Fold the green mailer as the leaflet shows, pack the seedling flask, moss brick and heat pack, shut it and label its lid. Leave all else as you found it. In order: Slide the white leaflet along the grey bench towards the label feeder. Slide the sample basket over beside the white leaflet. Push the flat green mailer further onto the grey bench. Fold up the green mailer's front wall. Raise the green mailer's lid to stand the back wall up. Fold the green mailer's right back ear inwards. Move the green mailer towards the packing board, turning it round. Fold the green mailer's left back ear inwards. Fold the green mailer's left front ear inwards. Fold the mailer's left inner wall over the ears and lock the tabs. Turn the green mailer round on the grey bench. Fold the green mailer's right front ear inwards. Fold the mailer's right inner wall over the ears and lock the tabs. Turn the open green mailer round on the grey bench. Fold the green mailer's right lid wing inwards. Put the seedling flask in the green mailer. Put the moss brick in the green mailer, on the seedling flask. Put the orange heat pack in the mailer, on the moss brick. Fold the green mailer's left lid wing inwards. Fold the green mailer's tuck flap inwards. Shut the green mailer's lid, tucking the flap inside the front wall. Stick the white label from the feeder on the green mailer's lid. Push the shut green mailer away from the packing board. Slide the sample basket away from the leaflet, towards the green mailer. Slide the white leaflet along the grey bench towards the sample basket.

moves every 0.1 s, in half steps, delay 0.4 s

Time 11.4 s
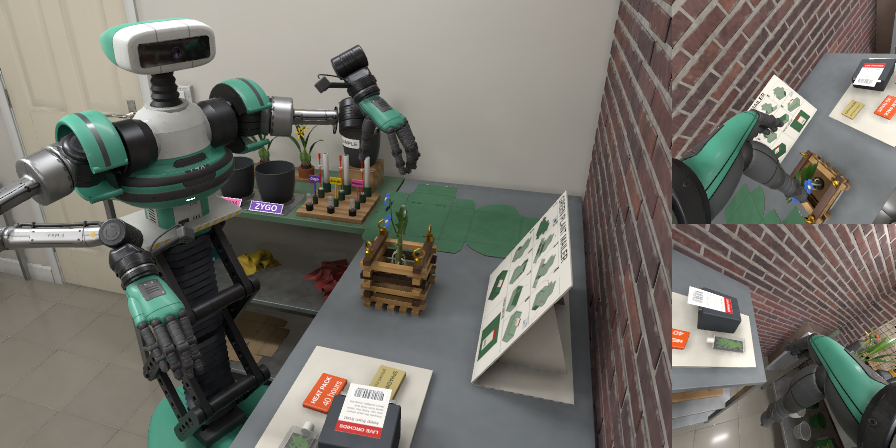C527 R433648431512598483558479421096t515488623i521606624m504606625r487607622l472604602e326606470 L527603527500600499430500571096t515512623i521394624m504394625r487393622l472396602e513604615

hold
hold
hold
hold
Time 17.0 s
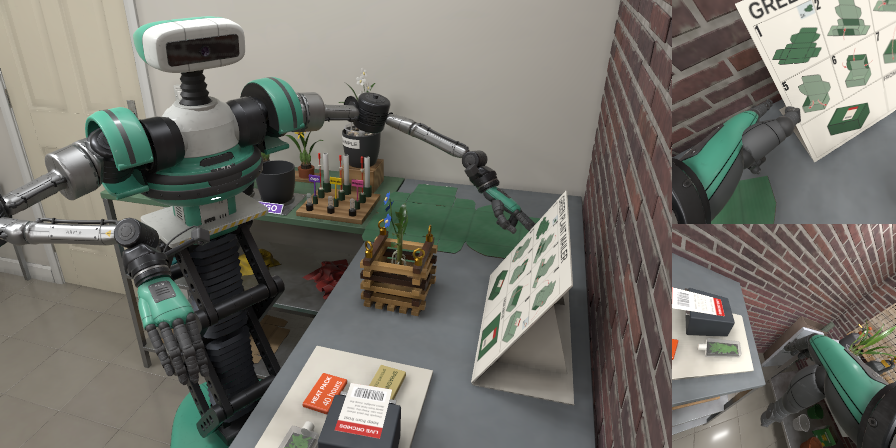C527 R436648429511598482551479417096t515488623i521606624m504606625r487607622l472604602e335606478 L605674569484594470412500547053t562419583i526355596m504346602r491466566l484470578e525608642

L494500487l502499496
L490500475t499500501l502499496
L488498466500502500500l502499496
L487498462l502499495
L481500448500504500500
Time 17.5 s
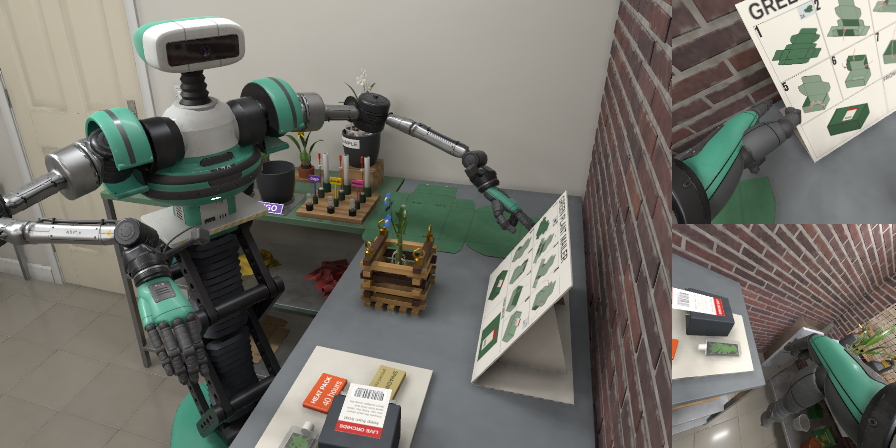C527 R436648429511598482551479417096t515488623i521606624m504606625r487607622l472604602e335606478 L605674569484594470412500547054t561420584i526355596m504346602r491466566l484470577e525608642

L475500435500506500500
L472500425500506500500i502496493
L472498422500506500500t501500499i503495493
L472498422500508500500i504496493
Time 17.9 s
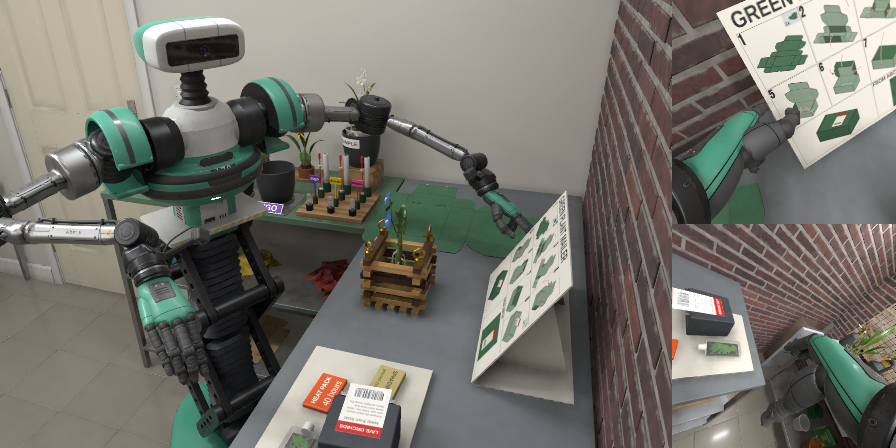C527 R436648429511598482551479417096t515488623i521606624m504606625r487607622l472604602e335606478 L603674562484594470412500547054t560420585i526355596m504346602r491465565l484469576e526609641

L471500423500508500500i504496493
L471500423499508498500i503496493
L471500423500508500500i500496493
L474498423502506499500i498496493
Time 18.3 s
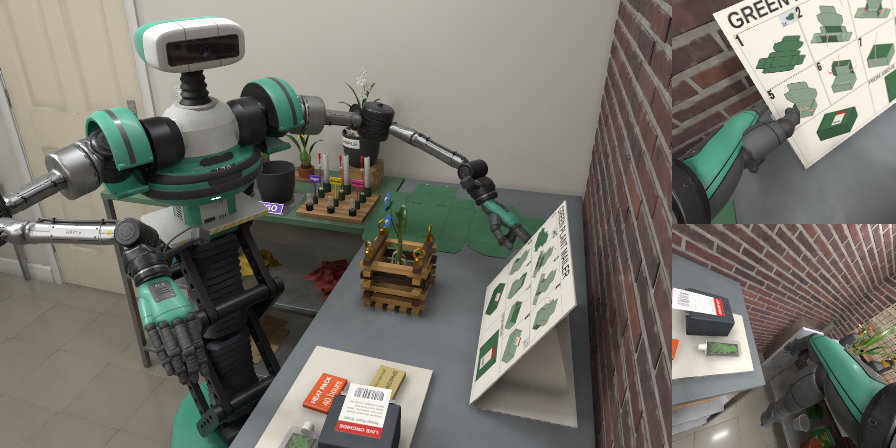C527 R436648429511598482551479417096t515488623i521606624m504606625r487607622l472604602e335606478 L597674547482594471414499551055t560420584i527352592m504346602r491465565l484469575e528613635

L474498423502506499500i496498497
L476500432499506498500i495500500
L479500445499506498500i497503504
L487498469i499507510
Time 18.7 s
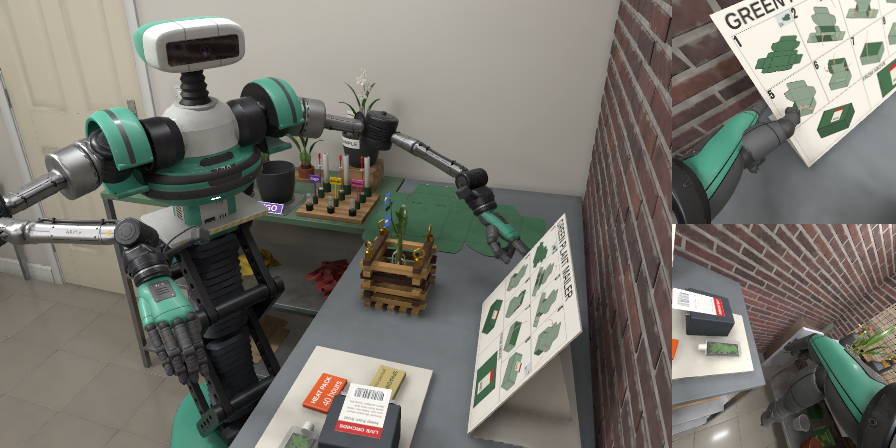C527 R436648429511598482551479417096t515488623i521606624m504606625r487607622l472604602e335606478 L592674531480594472417500556056t561420584i529350587m504346602r491465565l484469575e529616626

Li503512515
Li505513514
Li506514513
Li506507506
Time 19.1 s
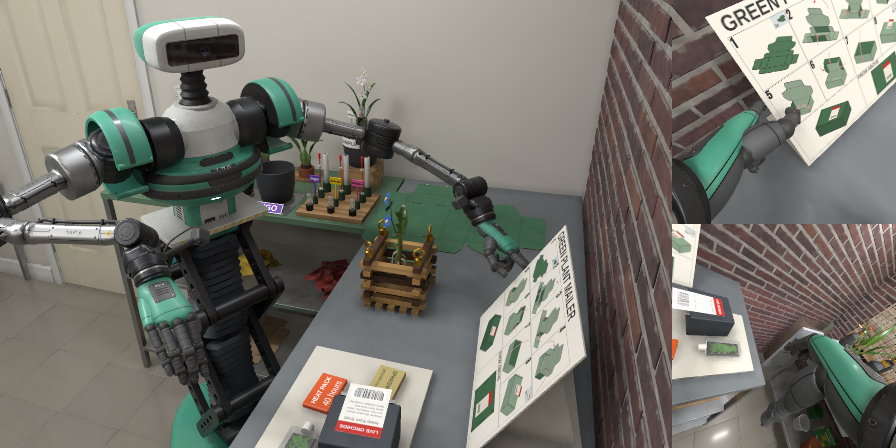C527 R436648429511598482551479417096t515488623i521606624m504606625r487607622l472604602e335606478 L588674519480594472419500558056t561420584i524350588m504346602r491465565l484469575e530619617

L500500500i503497497
Li499487487
Li493486486
L498500501i495490489
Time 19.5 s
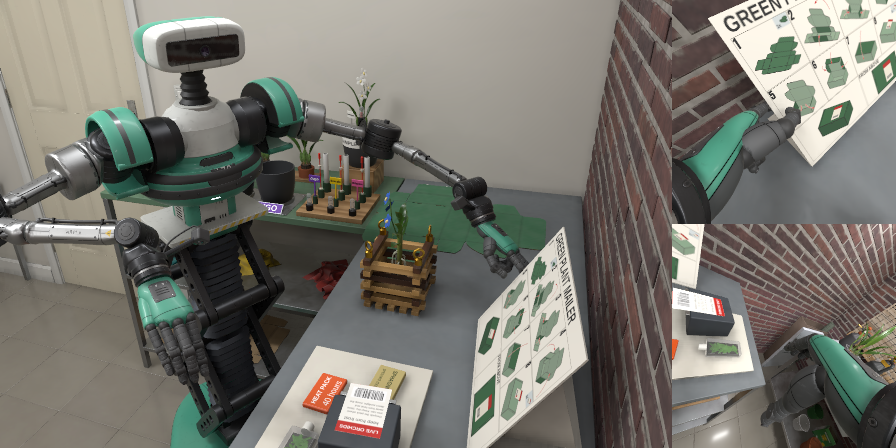C527 R436648429511598482551479417096t515488623i521606624m504606625r487607622l472604602e335606478 L587674518480594472419500559048t561420584i529367606m504346602r491465565l484469575e530620616

Li498499499
Li501503503
Li501503504
Lt499500500i500502502
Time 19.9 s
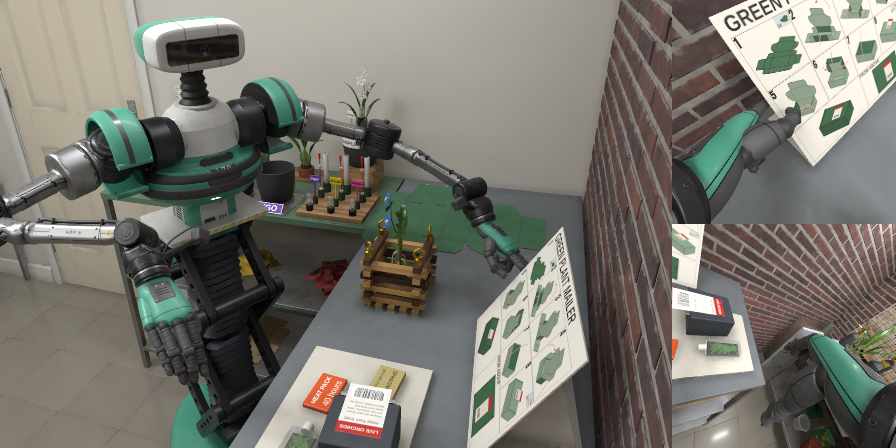C527 R436648429511598482551479417096t515488623i521606624m504606625r487607622l472604602e335606478 L587674518480594472419500559055t561420584i527354594m504346602r491465565l484469575e530620616

Le506486501
Lt499500501i500501501e510472500
Le512464498
Le510462497
Le509462495
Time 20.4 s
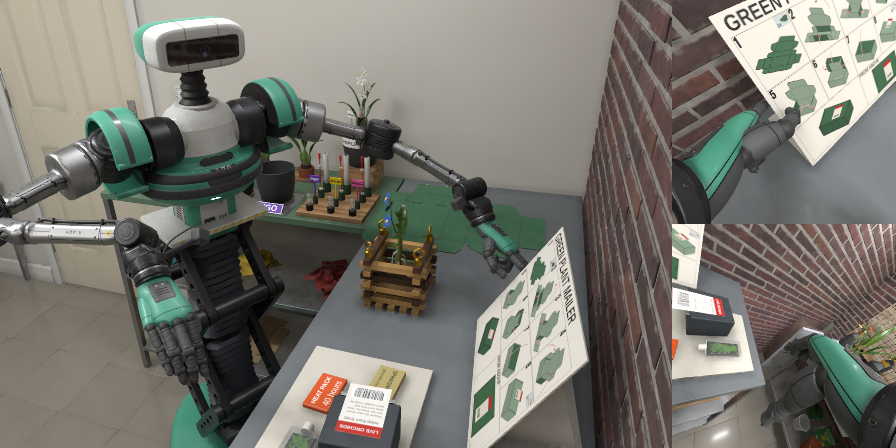C527 R436648429511598482551479417096t515488623i521606624m504606625r487607622l472604602e335606478 L587674518480594472419500559053t561419584i527356596m504346602r491465565l484469575e530620617

Lt501500500e508462494
Lt501500499e506462492
Le507462489
Le505462488
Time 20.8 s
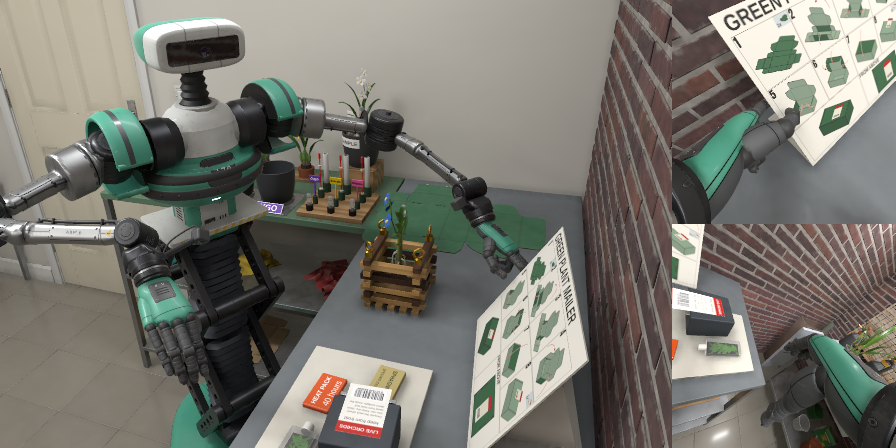C527 R436648429511598482551479417096t515488623i521606624m504606625r487607622l472604602e335606478 L587674518480594472419500559053t560420585i527357597m504346602r491465565l484469575e532613616

Le504464486
Le503462485
Le502462483
L501500502e500464482
